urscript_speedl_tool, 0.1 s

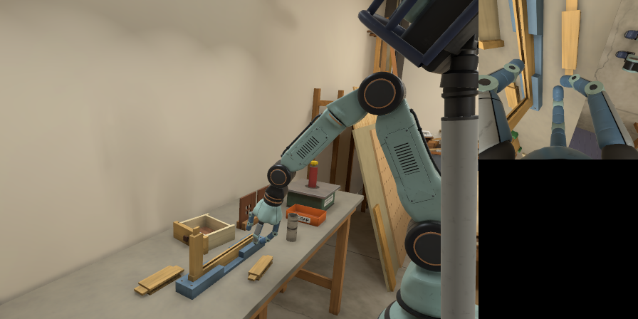R 80 477 978, -22 96 20, 49 28 -82, 42, tips 0 -63 147, 10 6 147, -10 6 147. Base. Camera 617, 1 21 98, 100 -3 0

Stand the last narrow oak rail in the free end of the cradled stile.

speedl(in_tool([0.115, -0.007, 0.021, -0.17, 0.79, -0.80]), a=5)
rq_move(179)
set_thumb([0.000, 0.000, 0.000])
set_index([0.000, 0.000, 0.000])
set_middle([0.000, 0.000, 0.000])
set_base([0.000, 0.000, 0.00])
